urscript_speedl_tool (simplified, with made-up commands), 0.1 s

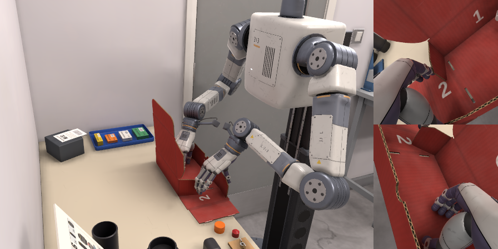R 21 693 1147, -1 100 0, -41 -1 -91, 46, tips 14 15 124, 21 76 125, 4 76 125, -13 78 121, -28 80 109. L 118 656 967, 3 100 1, 93 -3 36, 96, tips 15 13 123, 21 -105 124, 4 -106 125, -12 -107 122, -28 -103 103. Base. Camera 710, 2 41 91, 100 -4 0

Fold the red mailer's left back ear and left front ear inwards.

right: speedl(in_tool([0.000, 0.000, 0.000, 0.00, 0.00, 0.00]), a=5)
right: rq_move(129)
right: set_thumb([0.000, 0.000, 0.000])
right: set_index([0.000, 0.000, 0.000])
right: set_middle([0.000, 0.000, 0.000])
right: set_ring([0.000, 0.000, 0.000])
right: set_little([0.000, 0.000, 0.000])
left: speedl(in_tool([0.084, -0.069, 0.000, 0.05, 0.00, -0.09]), a=5)
left: rq_move(0)
left: set_thumb([0.000, 0.000, 0.000])
left: set_index([0.000, 0.000, 0.000])
left: set_middle([0.000, 0.000, 0.000])
left: set_ring([0.000, 0.000, 0.000])
left: set_little([0.000, 0.000, 0.000])
set_base([0.000, 0.000, 0.00])
